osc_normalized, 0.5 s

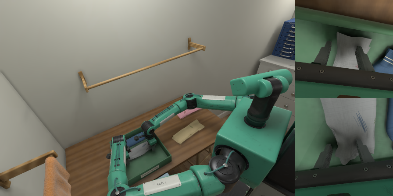R 544 209 807, 2 0 -100, 95 -31 2, 54. L 606 398 812, 3 -1 -100, 95 -31 3, 54. Base. Camera 29 605 1730, 61 -52 -60, -71 -69 -13

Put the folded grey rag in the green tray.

[0.000, 0.002, -0.017, 0.000, 0.000, 0.000, 0.01, 0.000, -0.002, -0.049, 0.000, 0.000, 0.000, 0.01, 0.000, 0.000, 0.000]
